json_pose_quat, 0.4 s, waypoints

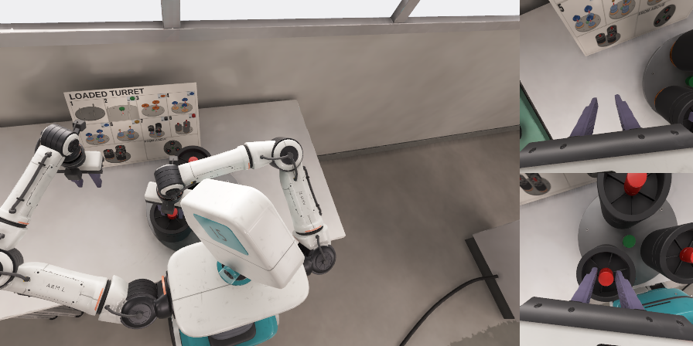R 299 123 183, 0 0 -100, -41 -91 0, 44. L 439 346 203, 0 0 -100, -21 -98 0, 41. Base. Camera -26 146 1196, 35 -30 -89, -28 -94 20
{"right": {"position": [0.299, 0.123, 0.183], "rotation": [0.001, -0.978, 0.210, 0.001], "gripper": 0.044}, "left": {"position": [0.439, 0.346, 0.203], "rotation": [0.000, 0.994, -0.105, 0.002], "gripper": 0.041}, "base": [0.000, 0.000, 0.000]}

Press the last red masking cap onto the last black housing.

{"right": {"rotation": [0.000, -0.978, 0.209, 0.001], "gripper": 0.050}, "left": {"rotation": [0.000, 0.994, -0.105, 0.001]}}
